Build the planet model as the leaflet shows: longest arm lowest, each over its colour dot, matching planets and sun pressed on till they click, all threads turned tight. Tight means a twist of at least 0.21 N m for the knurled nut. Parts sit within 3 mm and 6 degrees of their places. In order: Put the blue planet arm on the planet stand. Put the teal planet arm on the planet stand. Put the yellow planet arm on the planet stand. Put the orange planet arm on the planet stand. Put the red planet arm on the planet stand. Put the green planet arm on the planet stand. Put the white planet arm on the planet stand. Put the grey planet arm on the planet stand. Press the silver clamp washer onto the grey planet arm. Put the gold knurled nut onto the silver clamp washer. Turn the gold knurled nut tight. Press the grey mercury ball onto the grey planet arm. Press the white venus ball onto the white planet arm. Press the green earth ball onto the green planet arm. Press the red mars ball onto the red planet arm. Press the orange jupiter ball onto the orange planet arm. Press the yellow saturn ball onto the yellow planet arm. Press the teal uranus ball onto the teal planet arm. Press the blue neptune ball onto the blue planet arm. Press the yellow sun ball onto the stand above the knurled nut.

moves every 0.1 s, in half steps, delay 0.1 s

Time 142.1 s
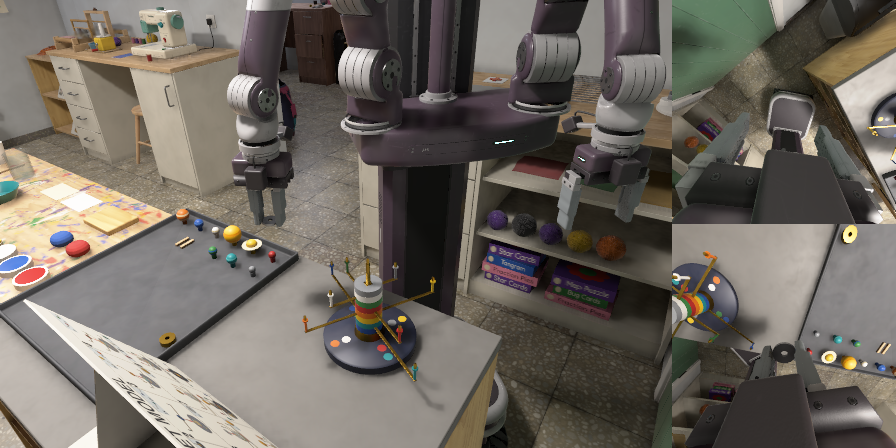C531 R469607430499600501402498519031e493490456 L605605414500600501401500486094e608492456

R608498409497480497500
R608498409497480497500
R603498413497482497500
R593498423497484497500
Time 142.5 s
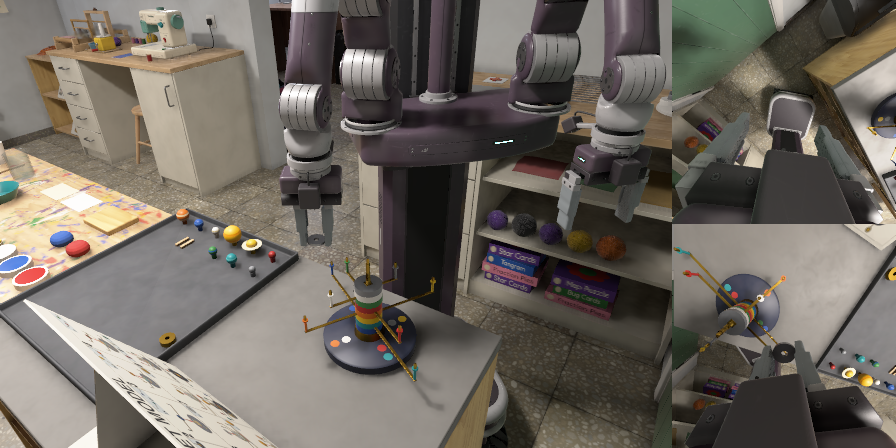C531 R494607409499600501400499503031e507492444 L605605414500600501401500486094e608492456

R571498443500488498500
R547498462500492498500
R523498482
hold
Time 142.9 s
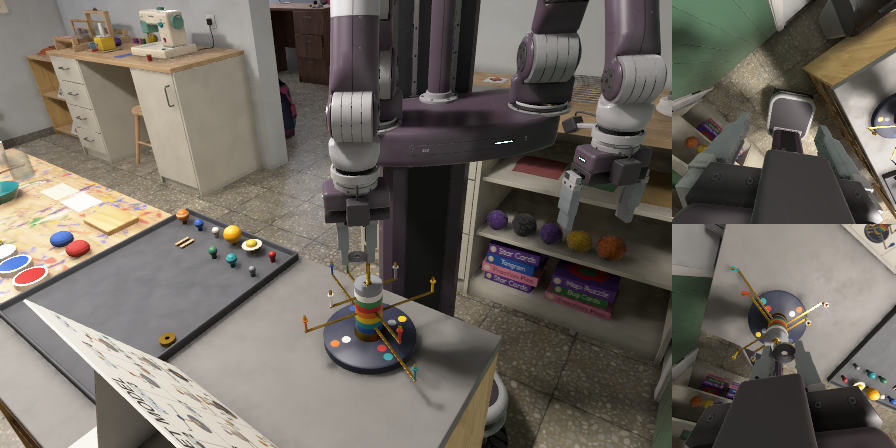C531 R506607398499600501400499496031e512495439 L606605413500600501401500486094e608492456

hold
hold
hold
hold
R507500513
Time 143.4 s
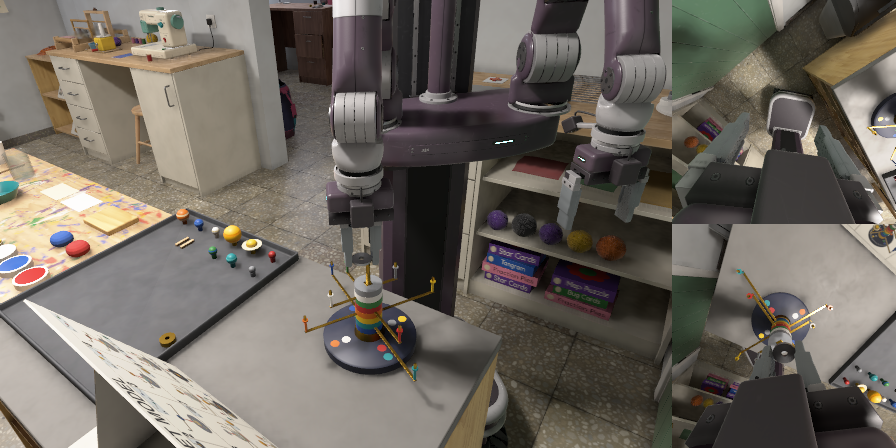C531 R507607398500600500400500496031e512495439 L605605414500600501401500486094e608492456

R514502525
R515504527
R511506522
R507512513
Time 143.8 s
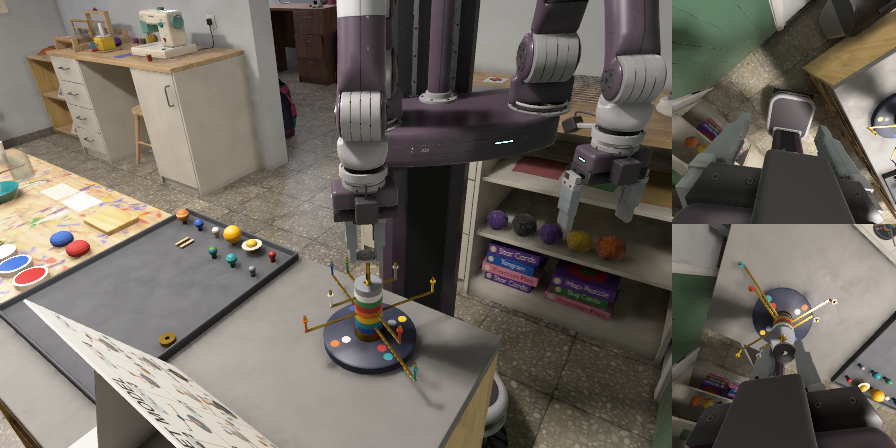C531 R509608402500600500400500496031e514494441 L605605414500600501401500486094e608492456

R503518505
R500512502
hold
hold
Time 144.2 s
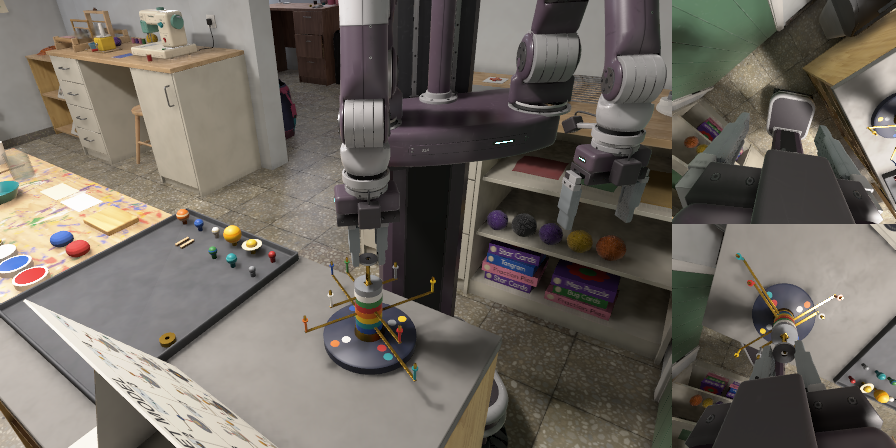C531 R509611403500600500400500496031e514495439 L605605413500600501401500486094e608492456

R501498504
R500500502
R500504502
R500508502
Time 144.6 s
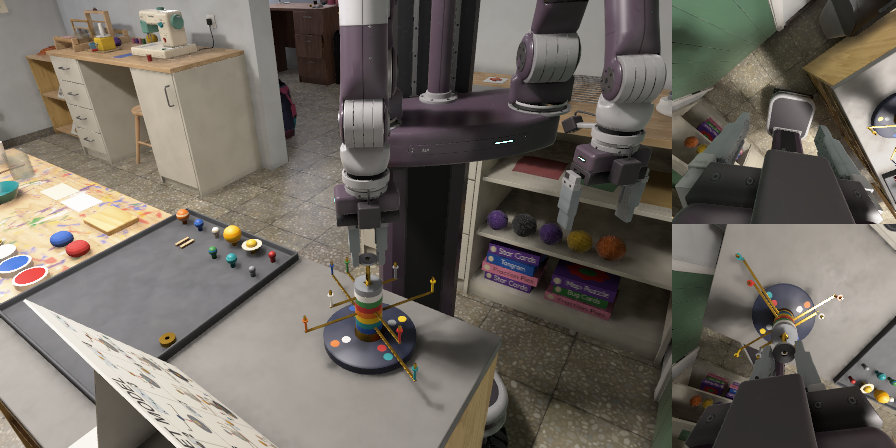C531 R509611403500600500400500496031e514495439 L605605414500600501401500486094e608492456

R500508502
R500508502
R500508502
R500510502
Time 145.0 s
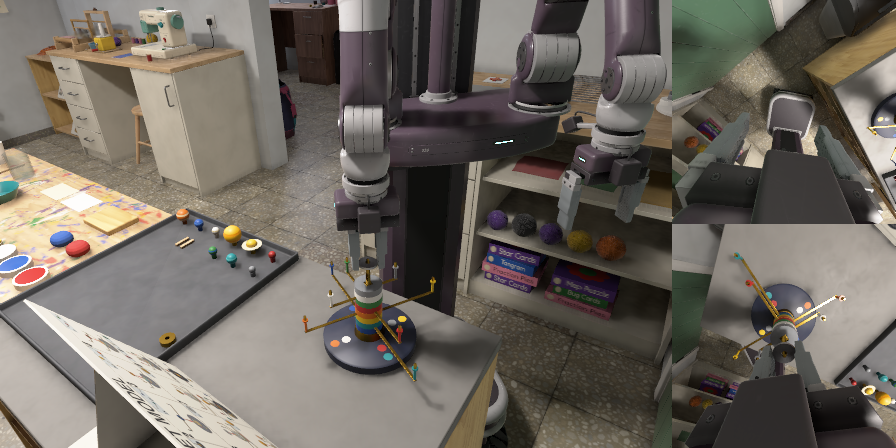C531 R509613403500600500400500496031e513497438 L605605414500600501401500486094e608492456

R500510502
R500510502
R501508504
R501508504
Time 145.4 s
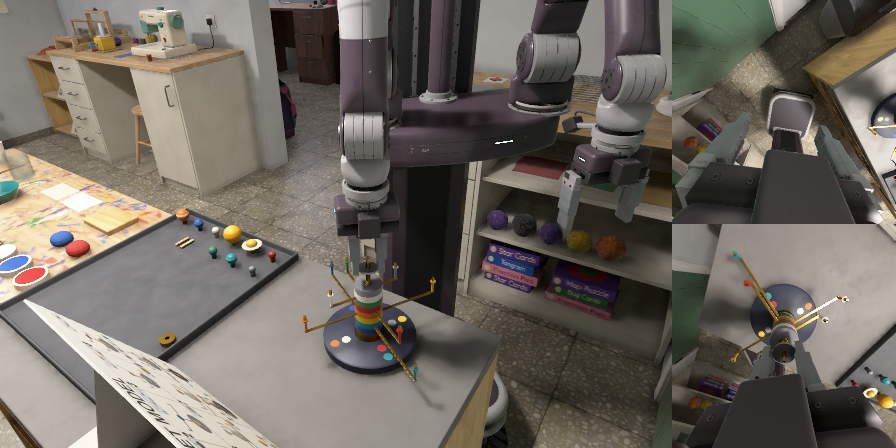C531 R509616403500600500400500496031e513498436 L605605414500600501401500486094e608492456

R500510502
R500510502
R500508502
R500508502
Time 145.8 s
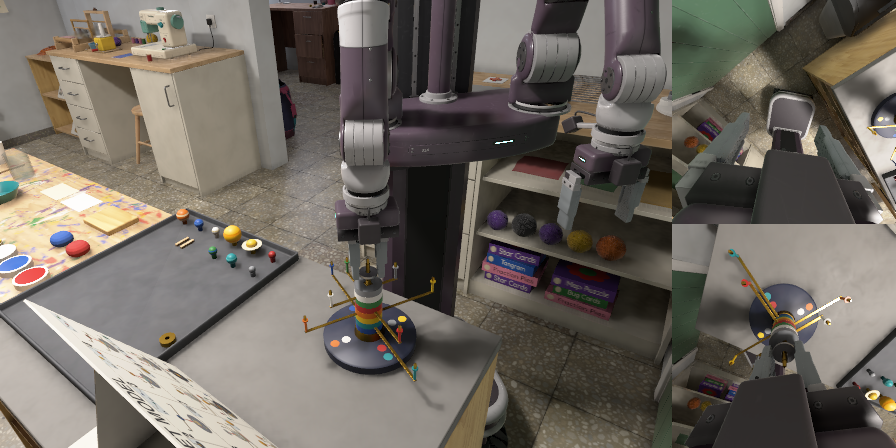C531 R509618403500600500400500496031e513500435 L605605414500600501401500486094e608492456

R500510502
R500510502
R500508502
R500508502
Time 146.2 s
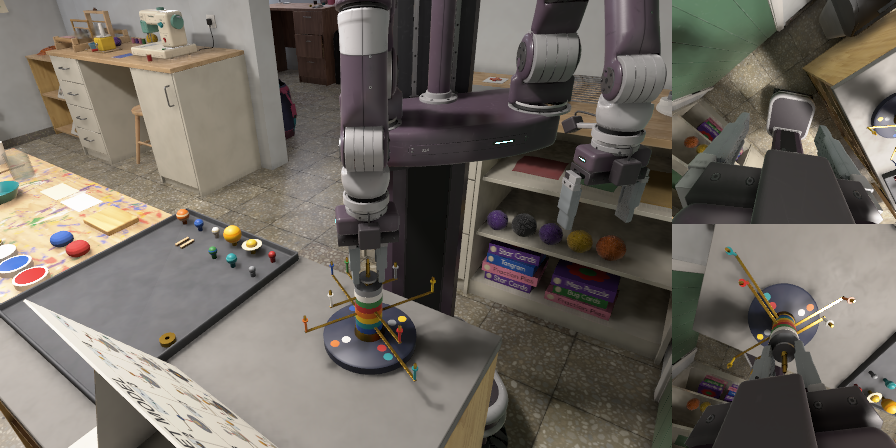C531 R509620403500600500400500496031e513501433 L605605414500600501401500486094e608492456

R500510502
R500510502
hold
R500498502
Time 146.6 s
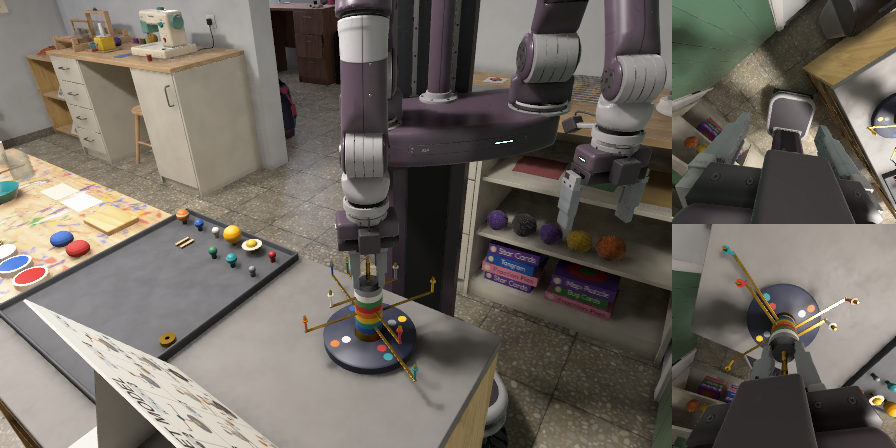C531 R509622403500600500400500496031e513503432 L605605414500600501401500486094e608492456

hold
hold
hold
hold
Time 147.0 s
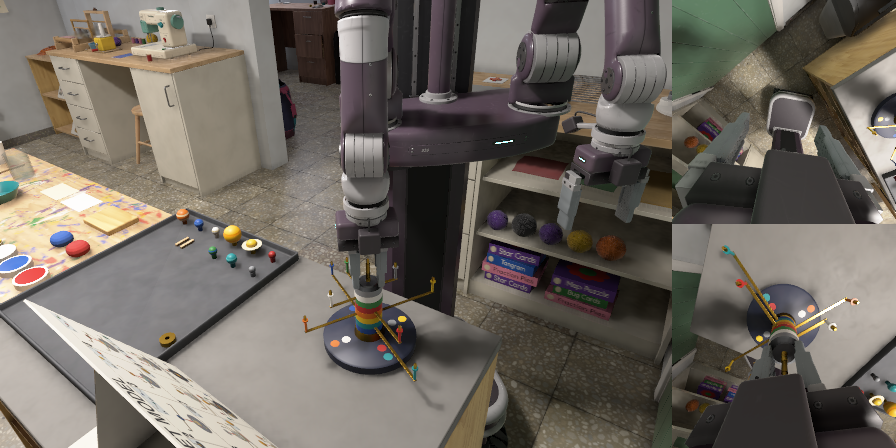C531 R509622403500600500400500496031e513502432 L605605414500600501401500486094e608492456

hold
R501498504500500500511
hold
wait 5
R500486502
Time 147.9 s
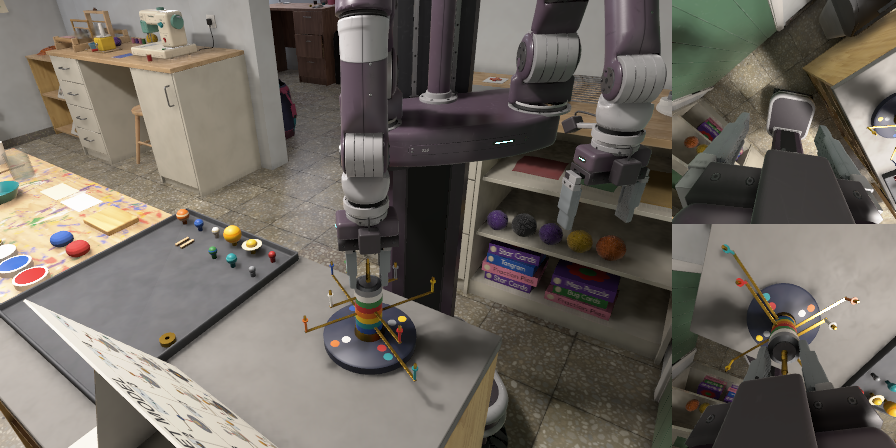C531 R509622403500600500400500496042e513502433 L605605414500600501401500486094e608492456

R500470500
R500446502
R497434503500498500500
R480442503500494500500
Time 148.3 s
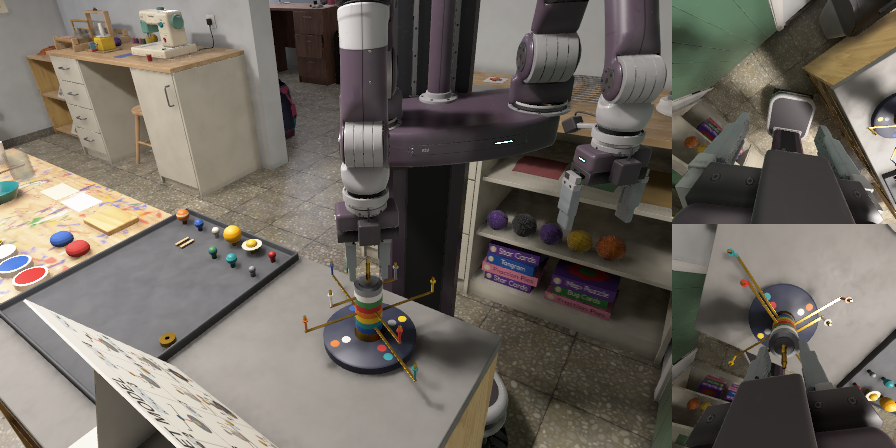C531 R509614403500600500400500496042e513496438 L605605414500600501401500486094e608492456

R455460502500488500500
R423480504500480500500
R394494504500472500500
R376500504500468500500
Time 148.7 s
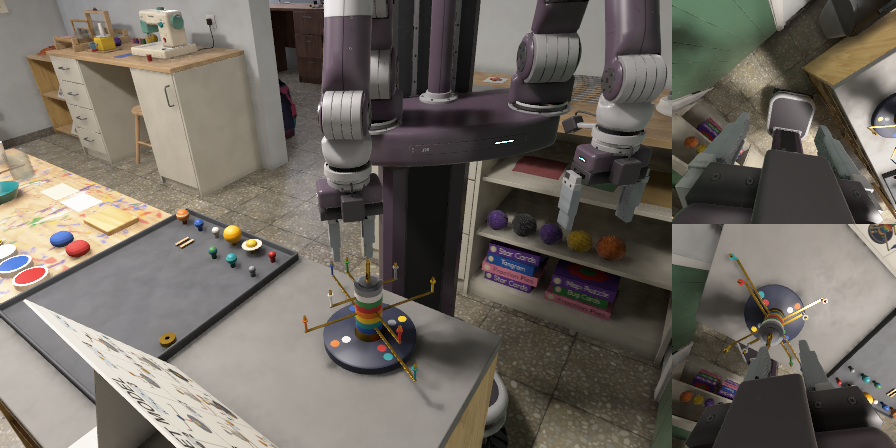C531 R498607403501600500401501485042e506494442 L606605414500600501401500486094e608492456

R368498506500466502500
R366500508500464502500
R368504508500464502500
R370518507499466504500
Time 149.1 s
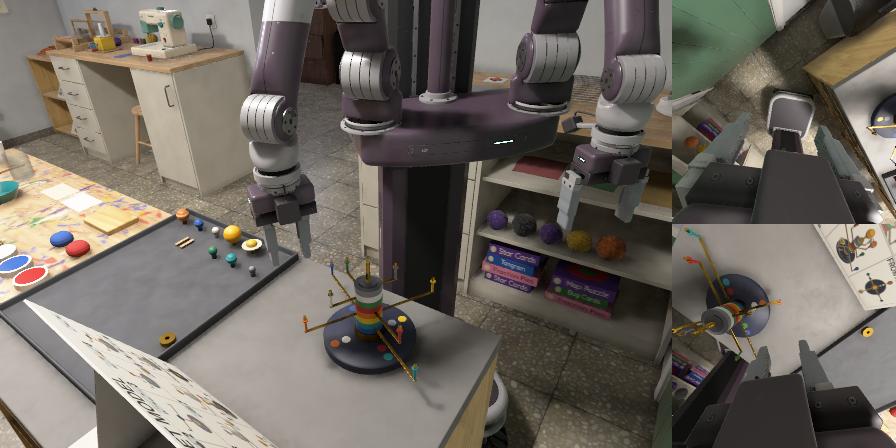C531 R471608404502600500408502461042e491498442 L605605414500600501401500486094e608492456

R372536507499466504500
R378558506499468504500
R386576506500470502500
R393586506499472502500
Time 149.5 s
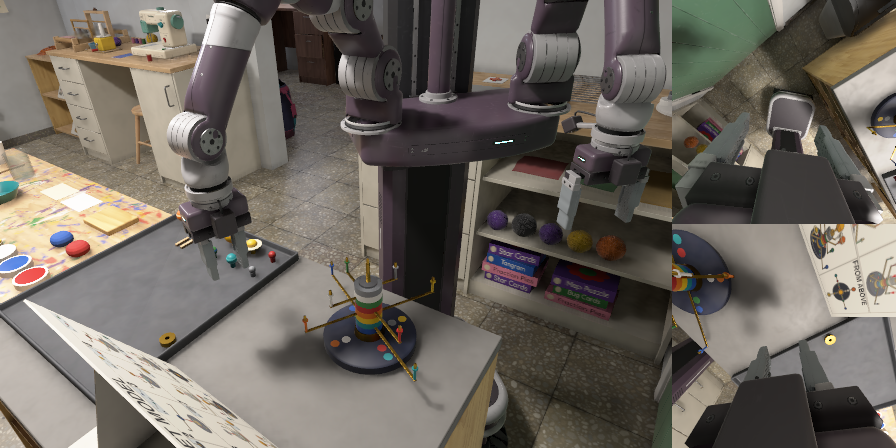C531 R445617404501600500420501440042e474512438 L605605414500600501401500486094e608492456

R399588507499472504500
R401586507499472504500
R407582507499474504500
R430564506499482502500
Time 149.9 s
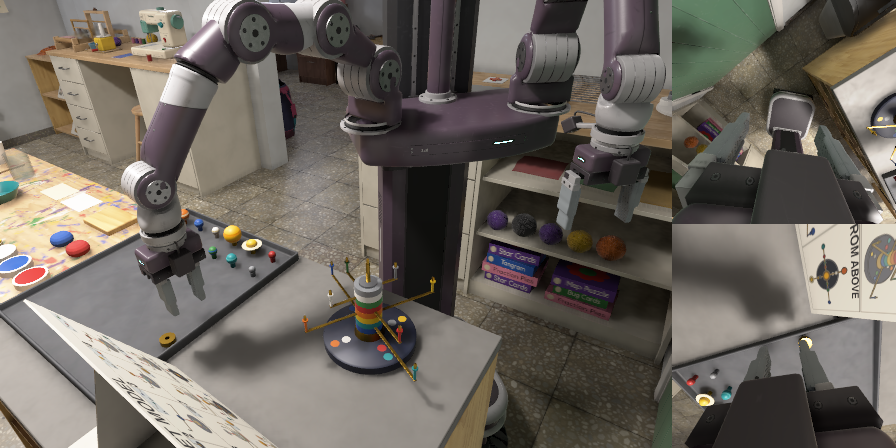C531 R424634405501600501433501425042e461533437 L605605414500600501401500486094e608492456

R454542505499488502500
R478518503
hold
R500498500
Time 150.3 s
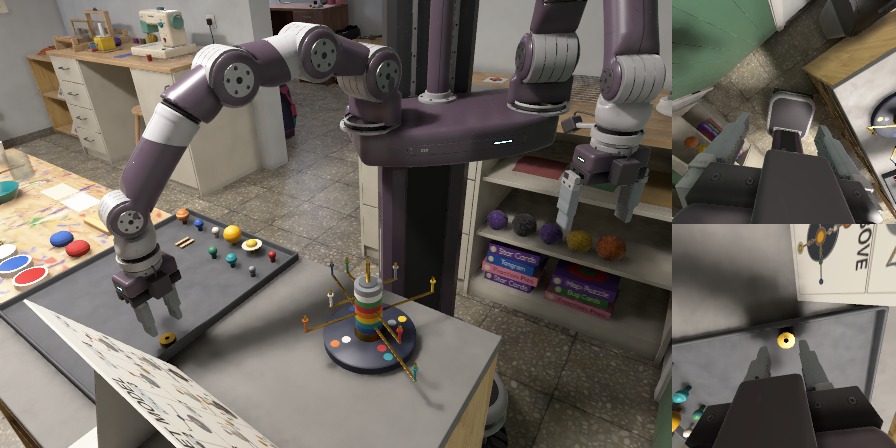C531 R415642406501600501439501421042e457541438 L605605414500600501401500486094e609492456

R500498500499500502500
hold
hold
R502512501500500500503
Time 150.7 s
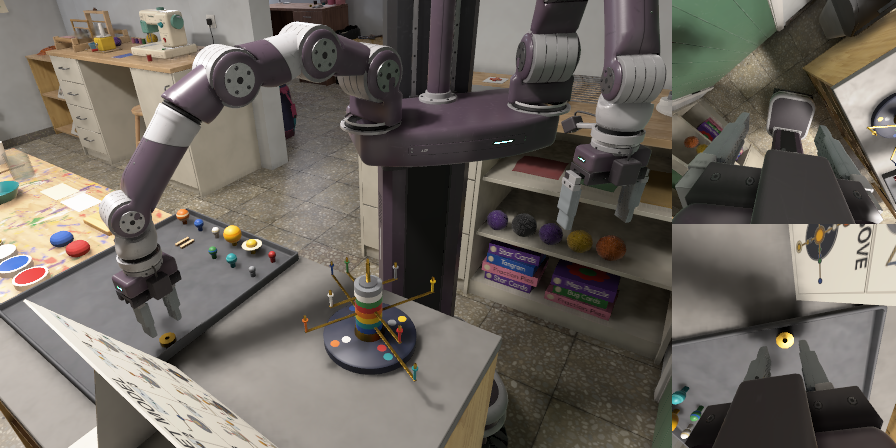C531 R415642405500600500439500421042e457541438 L605605414500600501401500486094e608492456

R502528500
R502540500
R500538500
R502530501
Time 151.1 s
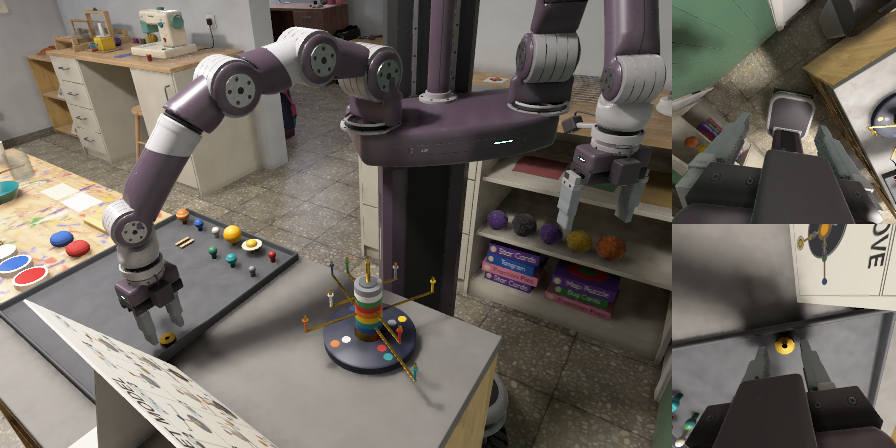C531 R415649405500600500439501421045e457548437 L605605414500600501401500486094e608492456

R502518501
R502508501
hold
hold
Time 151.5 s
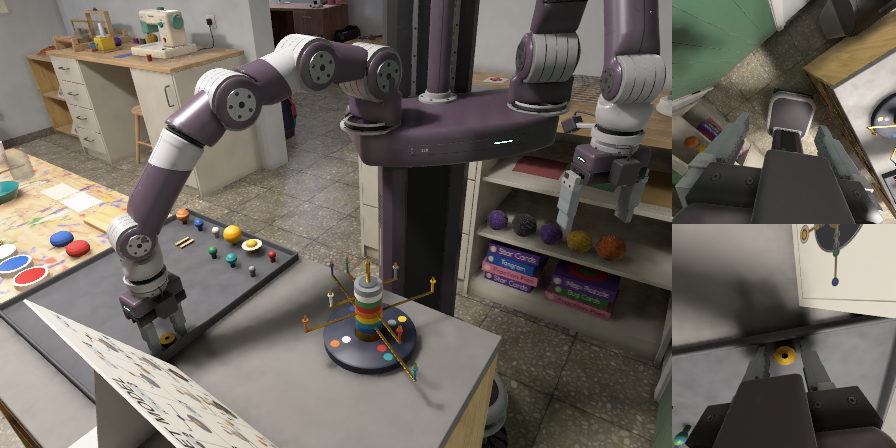C531 R415653405500600500439500421045e457551437 L605605414500600501401500486094e608492456

hold
R500496502500500500460
R500496502500500500460
R502498501500500500460
R503498503500500500490
R503498503500500500490
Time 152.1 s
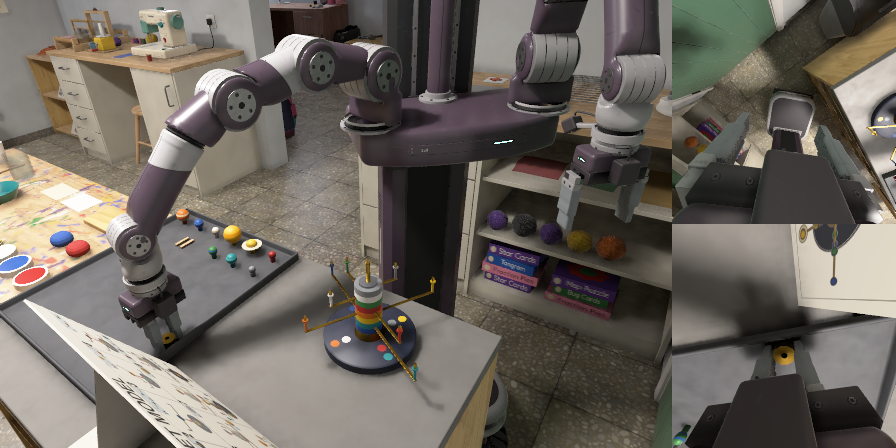C531 R415653405500600500439500421028e457551437 L605605414500600501401500486094e608492456

R502498501500500500490
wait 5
R500484502
R505466503498498500500
R519434502498490500500
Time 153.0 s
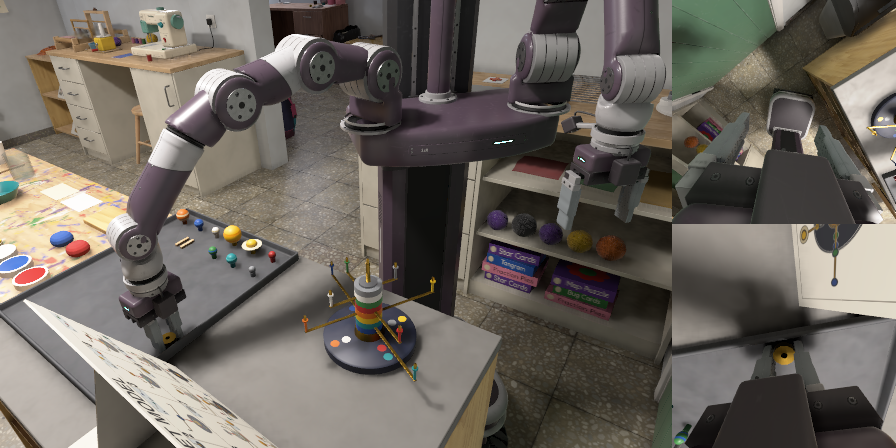C531 R415651405500600500439500421028e457547437 L605605413500600501401500486094e608492456

R542408503500482500500
R568394503502470500500
R589392504502460500500
R603396503501452498500
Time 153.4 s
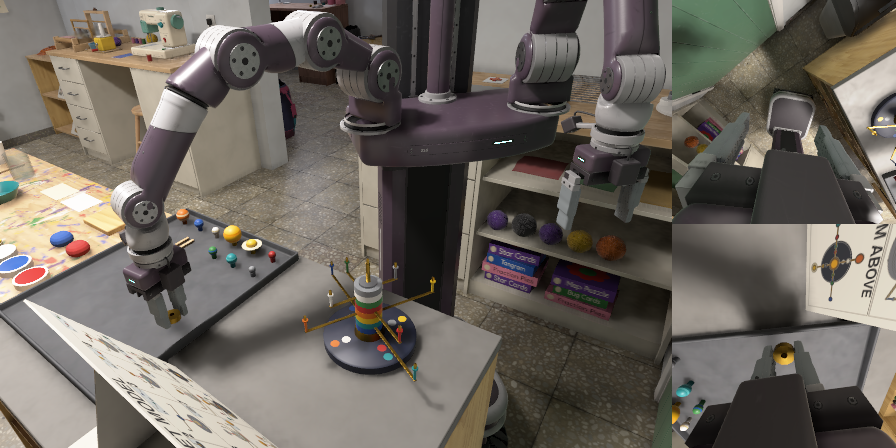C531 R423636405499600499450499414028e462531437 L605605414500600501401500486094e609492456

R610400503501450498500
R612408503501448498500
R618416504501446498500
R626434504501442498500
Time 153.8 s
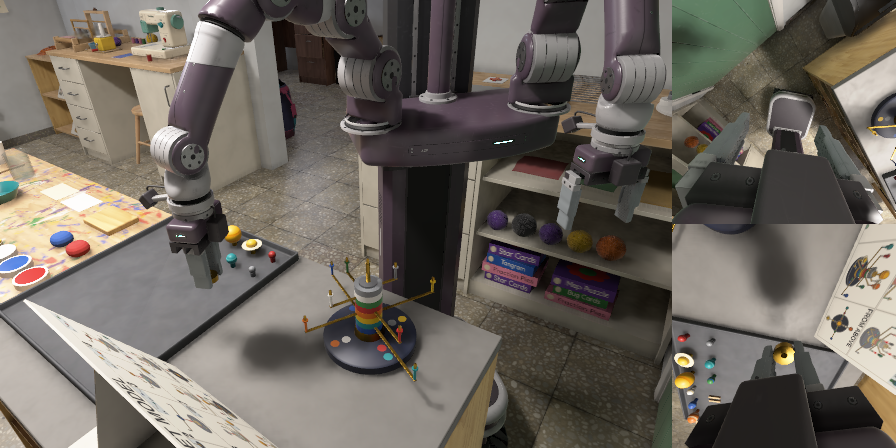C531 R447614406499600499487499401028e482504441 L605605414500600501401500486094e608492456

R635454506501438498500
R639476505501436498500
R641490504501436498500
R641496504501436498500
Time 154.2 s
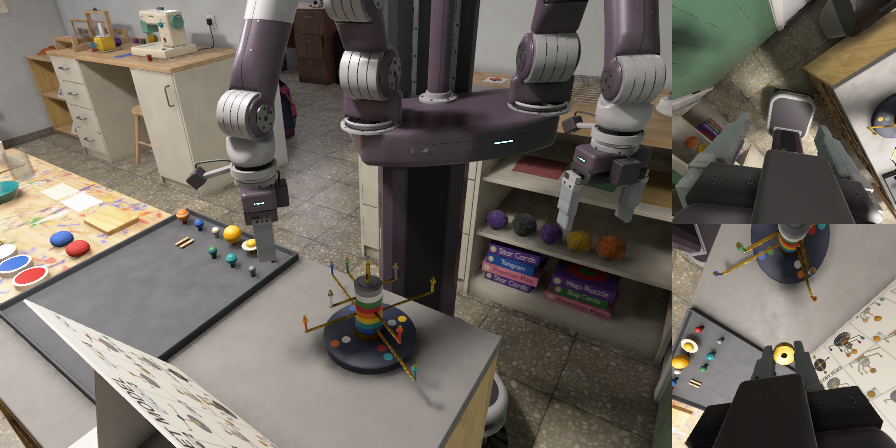C531 R475606406499600500531500405028e498494444 L605605414500600501401500486094e608492456

R641498504501436496500
R633498506499440496500
R620498505499446496500
R589498504500460498500
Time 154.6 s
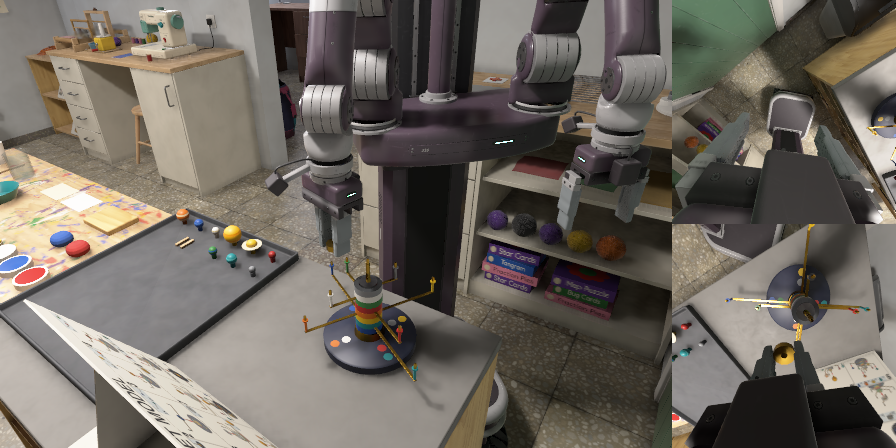C531 R502606407499600500568501427028e512492445 L605605414500600501401500486094e608492456

R556498503501474498500
R527498502501486498500
hold
hold
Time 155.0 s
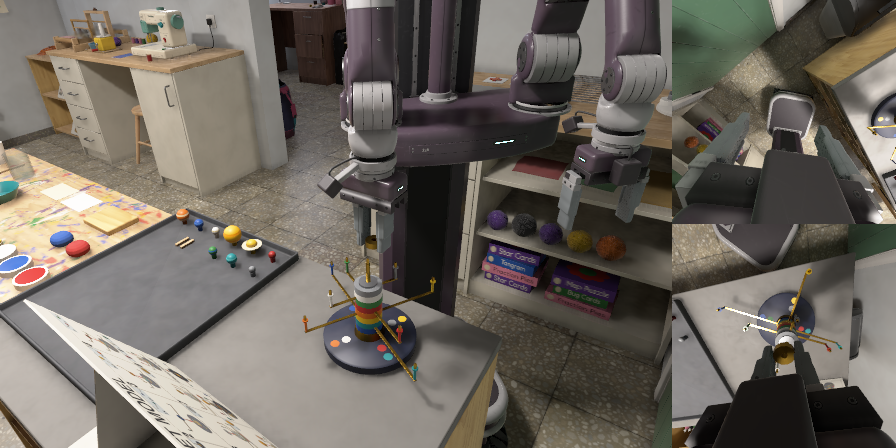C531 R513606407500600500580501439028e516491445 L605605414500600501401500486094e608492456

R500498502
R500498500
R494500491
R485502481
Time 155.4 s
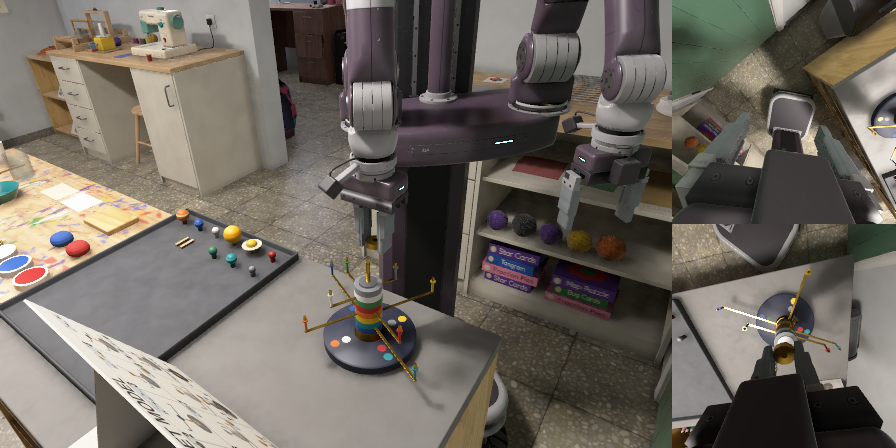C531 R512606406500600501580500439028e515492445 L606605414500600501401500486094e608492456

R483504479
R486506485498500500500
R492512494
R499518502
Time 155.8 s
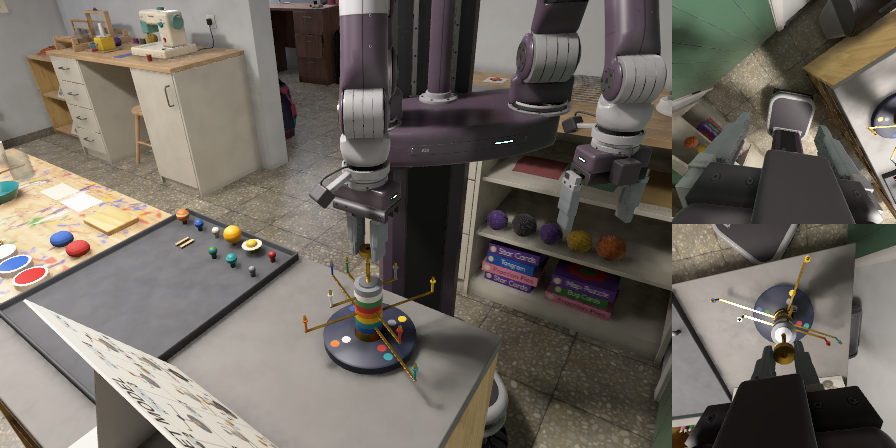C531 R509608403500600500580500439028e514494442 L605605414500600501401500486094e608492456

R501514504
hold
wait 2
R500500502
R500504502
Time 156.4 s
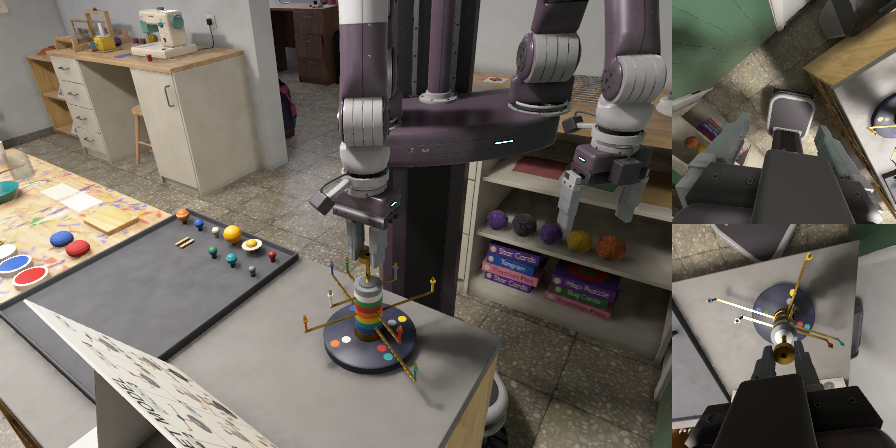C531 R509610403500600500580500439028e514495440 L605605414500600501401500486094e608492456

R500508500
R500508502
R500498502
hold
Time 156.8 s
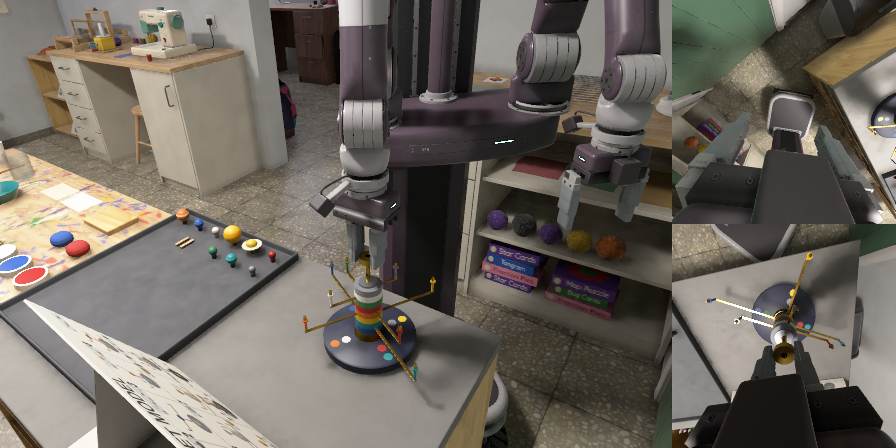C531 R509611403500600499580500439028e514496440 L606605414500600501401500486094e608492456

hold
hold
hold
hold
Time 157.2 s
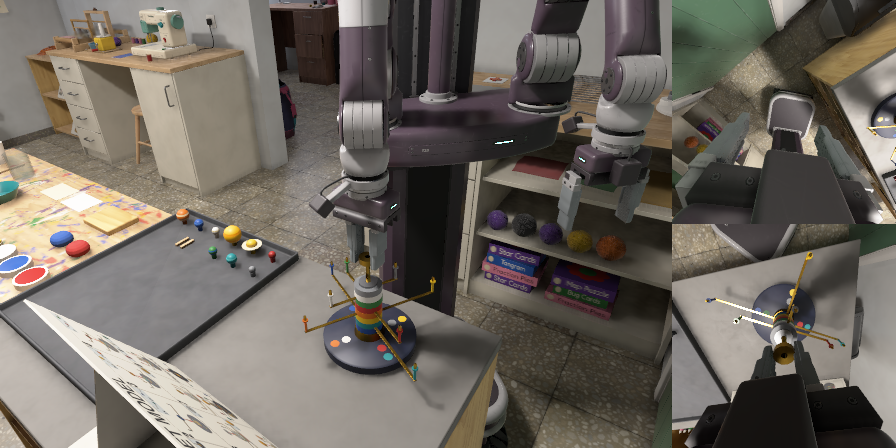C531 R509611403500600500580500439028e514495440 L605605413500600501401500486094e608492456

R500500500
R500500498
hold
R502498500
